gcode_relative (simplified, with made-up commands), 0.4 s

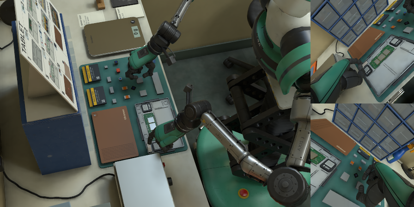R 479 -136 34, 0 1 -100, 100 8 0, 6, tips 17 32 107, 18 62 108, 7 43 74, -10 40 66, -22 39 60. L 425 157 48, -15 2 -99, -99 9 15, 0, tips 32 -78 94, 29 -110 121, 5 -41 64, -10 -38 59, -22 -37 55. Base. Camera 604 914 1370, -10 -57 -82, -99 15 1

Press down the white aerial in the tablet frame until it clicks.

T1 G91 G1 X-2.9 Y-70.4 Z-4.5 A0.1 B-0.1 C0.5 S6.3
T2 G91 G1 X0.5 Y-0.4 Z-0.4
